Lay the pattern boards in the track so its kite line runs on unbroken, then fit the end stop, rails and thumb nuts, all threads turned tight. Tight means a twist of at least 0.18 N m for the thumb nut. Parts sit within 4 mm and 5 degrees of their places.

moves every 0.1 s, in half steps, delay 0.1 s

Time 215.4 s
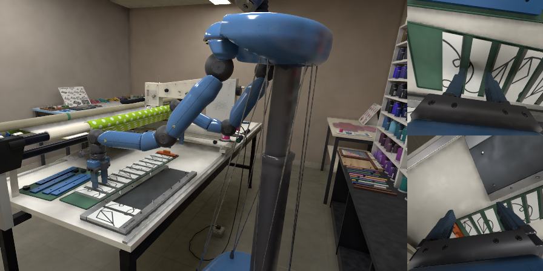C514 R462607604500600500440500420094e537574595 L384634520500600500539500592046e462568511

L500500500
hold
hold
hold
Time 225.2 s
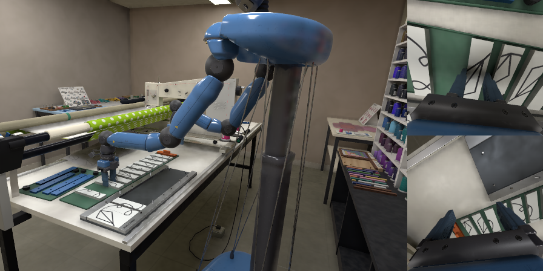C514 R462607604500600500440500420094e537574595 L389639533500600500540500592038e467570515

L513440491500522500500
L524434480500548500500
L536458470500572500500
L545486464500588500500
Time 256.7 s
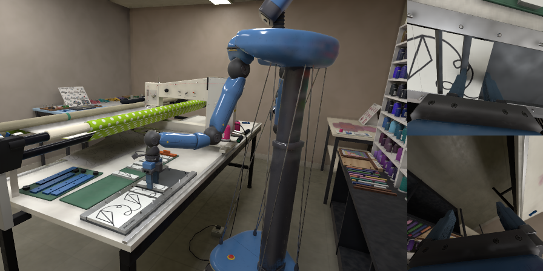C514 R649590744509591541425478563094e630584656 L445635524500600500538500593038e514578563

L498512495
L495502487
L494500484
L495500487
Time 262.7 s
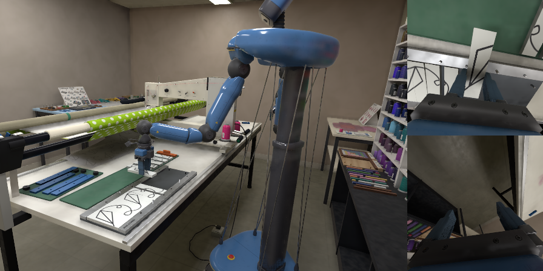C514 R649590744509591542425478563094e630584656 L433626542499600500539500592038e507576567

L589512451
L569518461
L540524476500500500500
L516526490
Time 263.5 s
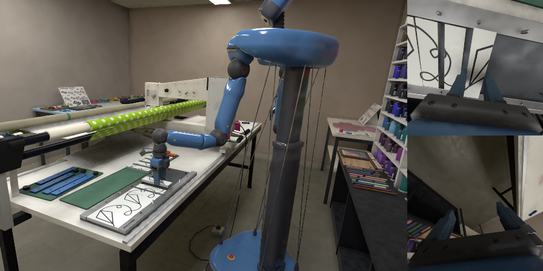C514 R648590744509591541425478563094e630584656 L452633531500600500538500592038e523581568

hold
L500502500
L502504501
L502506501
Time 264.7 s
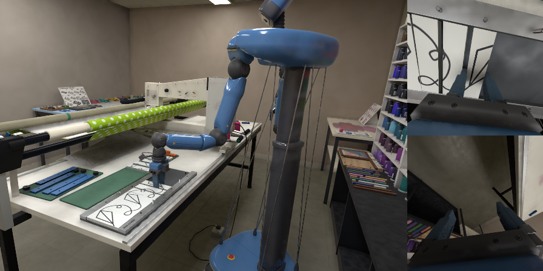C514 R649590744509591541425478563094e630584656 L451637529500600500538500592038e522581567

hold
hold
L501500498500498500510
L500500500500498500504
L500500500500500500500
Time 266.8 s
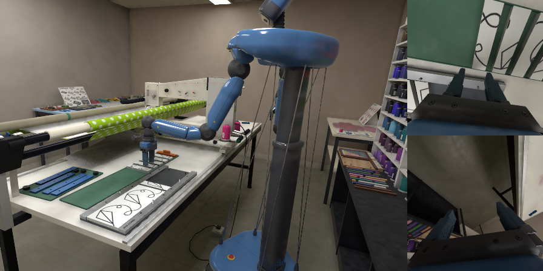C514 R649590744509591541425478563094e630584656 L427627581500600500539500592046e508577579

L454512593
L468522569
L483530536
L494528513
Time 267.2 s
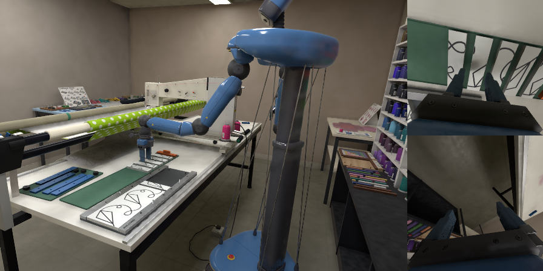C514 R648590744509591541425479563094e630584656 L419631599500600500539500592046e498572586

L499518502
L500508500
hold
hold
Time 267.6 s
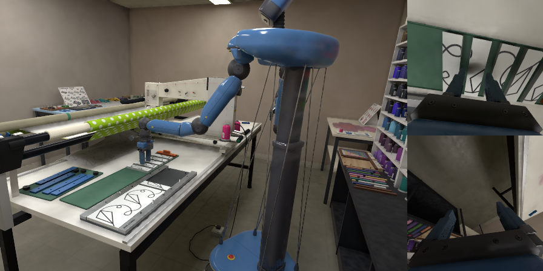C514 R649590744509591541425478563094e630584656 L418634600500600500539500592046e497571587

hold
L500510500
L500520500498500499500
L500520500
L498516499
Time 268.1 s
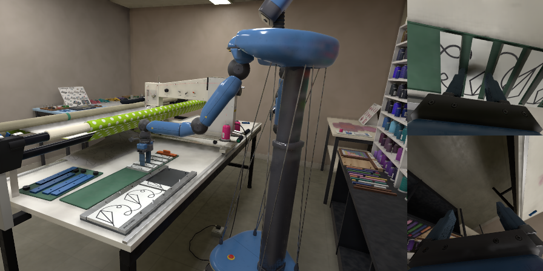C514 R649590744509591541425478563094e630584656 L418637600500600500539500592046e496571587

L500510500
L500502500
hold
L500498500500500500485
L500500500
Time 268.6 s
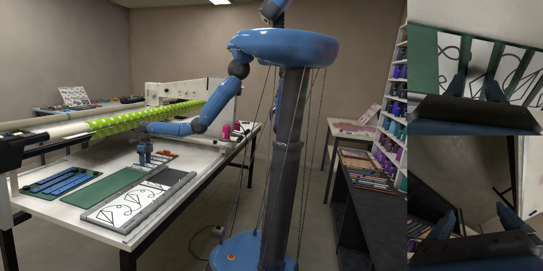C514 R648590744509591541425478563094e630584656 L418639600500600500539500592046e496571587

hold
hold
hold
hold
L500480500500500500492
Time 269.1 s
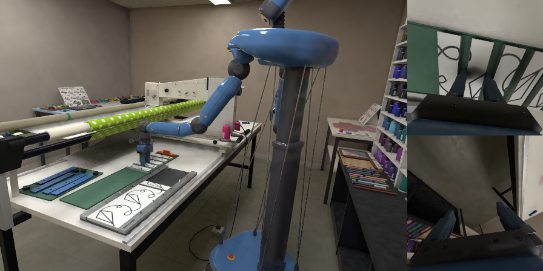C514 R649590744509591541425478563094e630584656 L418639600500600500539500592038e496571587

L502458496500504500500
L509440485500524500500
L519436469500546500500
L528458454500570500500
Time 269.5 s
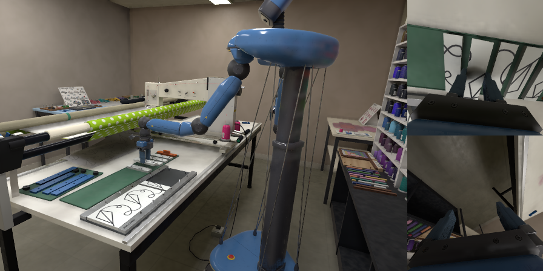C514 R648590744509591541425479563094e630584656 L419629598500600500551500586038e499573585

L536486442500588500500
L538502436500596500500
L536504437500598500500
L536502437498596499500
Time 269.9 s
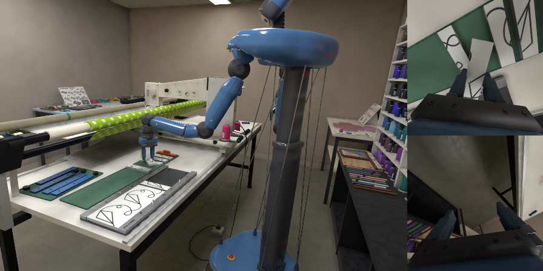C514 R649590744509591541425478563094e630584656 L426625587499600500590501544038e505576581

L538500438498596499500
L539500439499598497500
L538502438500598500500
L538502438500598500500
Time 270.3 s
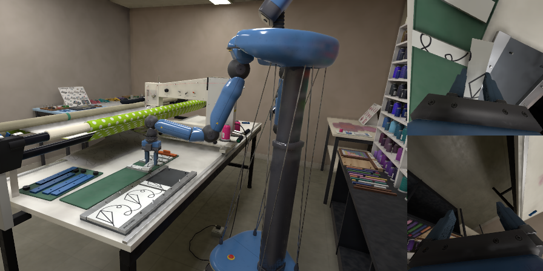C514 R648590744509591541425478563094e630584656 L434626573500600500596500472038e513579577

L538500438498596499500
L536500437498596499500
L538502438500598500500
L538502438500598500500
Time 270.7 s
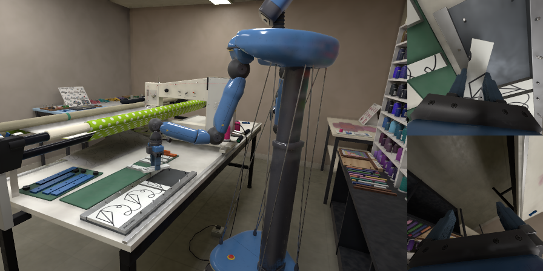C514 R649590744509591541425478563094e630584656 L442626559500600500552500414038e519581574

L537502440498596499500
L532504446498586499500
L527510455500572500500
L518522471500546500500
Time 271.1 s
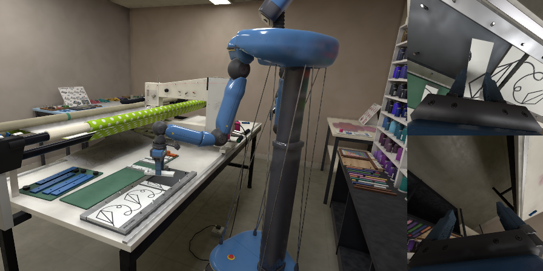C514 R649590744509591541425478563094e630584656 L450627545500600501477501403038e525582572

L508528488498520499500
L502520496498508499500
L500510500
hold
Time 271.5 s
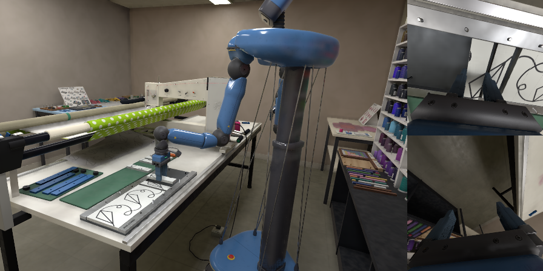C514 R649590744509591541425478563094e630584656 L452632542500600500462500408038e525582572

L500500500
hold
hold
L500500500
L500504500500498500500
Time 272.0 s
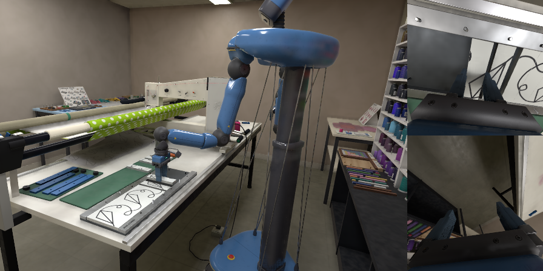C514 R649590744509591541425478563094e630584656 L452633542500600500462500408038e526582572

L500506500
L500510500
L500514500
L500518500
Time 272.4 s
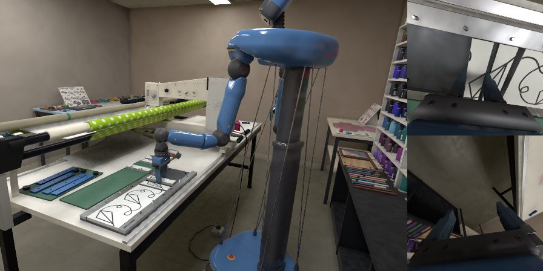C514 R648590744509591541425478563094e630584656 L452635542500600500462500407038e526582572

L498512495
L495502487
L494500484
L494500484
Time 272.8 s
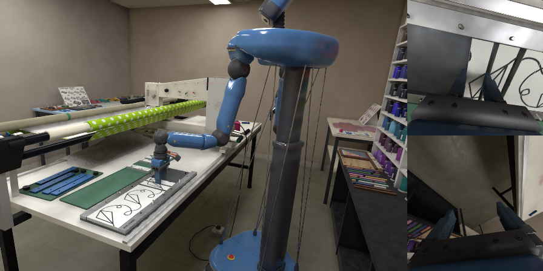C514 R649590744509591541425478563094e630584656 L451637540500600500462500407038e525582571

hold
L499500497
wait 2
L500500500500500500510
L500500500500500500504
hold
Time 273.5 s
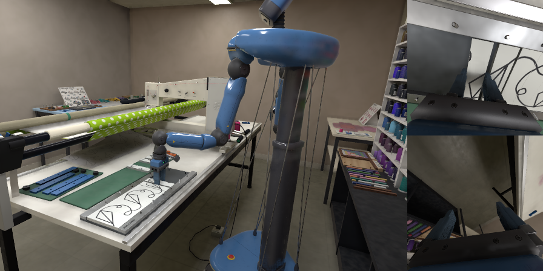C514 R649590744509591541425478563094e630584656 L451637538500600500462500407038e524582570

hold
hold
hold
L500488500
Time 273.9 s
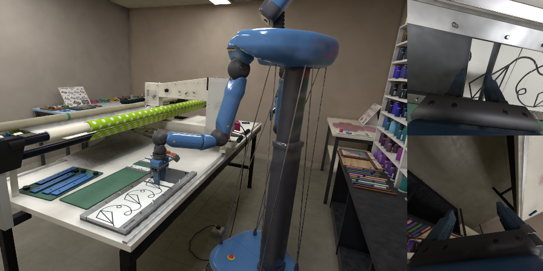C514 R649590744509591541425478563094e630584656 L451637538500600500462500407042e524582570

L500470500
L486456516500500500504
L464454545
L442464572500502500500
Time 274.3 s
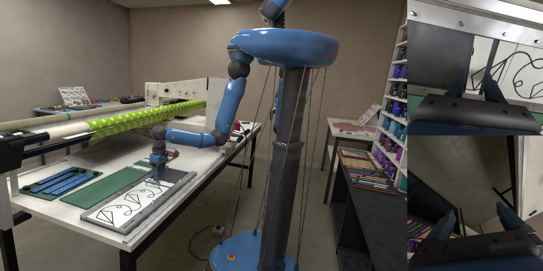C514 R649590744509591542425478563094e630584656 L447629543500600500462500407042e521581571

L428484588
L423498594
L422500596
L422500596
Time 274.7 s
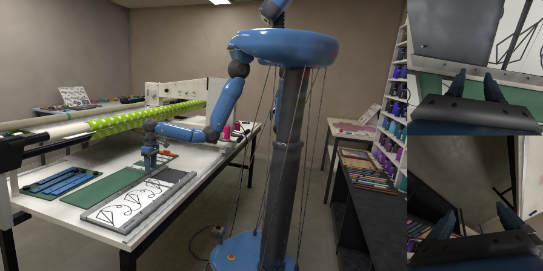C514 R648590744509591541425478563094e630584656 L433627561500600500462500408043e513579573

L422500596502502501500
L430504589
L440514578
L455524554
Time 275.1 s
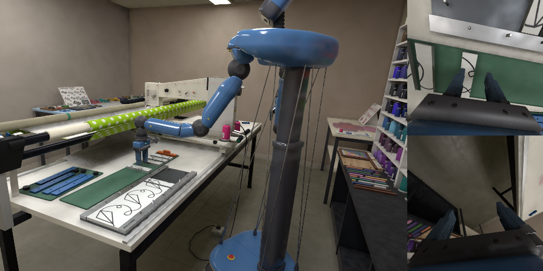C514 R649590744509591541425478563094e630584656 L417628581501600500461500408046e498572579

L476530528
L491526509
L497516501
L501508498
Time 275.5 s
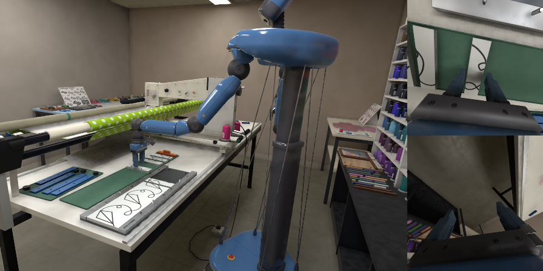C514 R648590744509591541425478563094e630584656 L412634587500600500461500408046e491568582

hold
hold
hold
L503508499
L503518499
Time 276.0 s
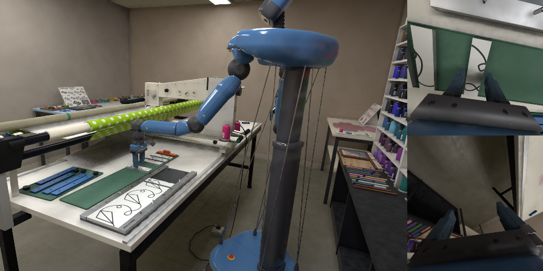C514 R649590744509591541425478563094e630584656 L412634587500600500461500408046e492568582

L503520499
L500516500
L500510500
hold
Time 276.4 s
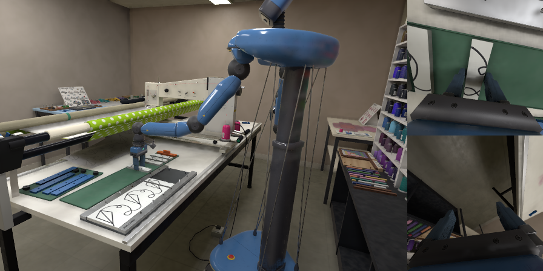C514 R649590744509591541425478563094e630584656 L412638587500600500461500408046e491568582

hold
L500498500499500502485
L500500500
hold
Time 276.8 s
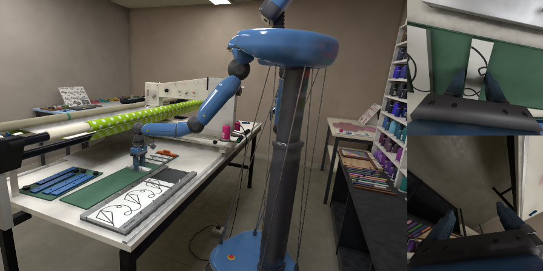C514 R648590744509591541425478563094e630584656 L412639587499600500461500408046e492568582

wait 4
L501500498500500500492
hold
hold
L500480500
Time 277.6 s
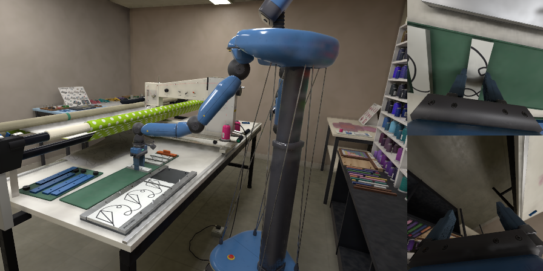C514 R649590744509591541425478563094e630584656 L412639587499600500461500408038e492568582

L503456499500496500500
L511440490501476498500
L524436480501452498500
L536458470500428500500
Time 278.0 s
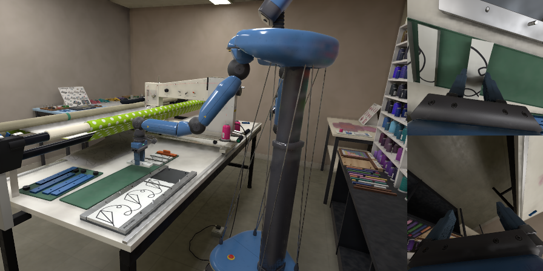C514 R648590744509591541425479563094e630584656 L414629585500600500473500404038e494570582

L543488465500412500500
L546500462501404498500
L546502462500402500500
L546502462498404499500
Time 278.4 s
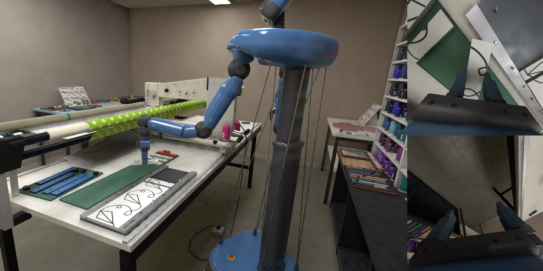C514 R649590744509591541425478563094e630584656 L423625578499600500540500408038e502575579

L548502463501404498500
L549502461500402500500
L547502460500402500500
L546500462500404500500
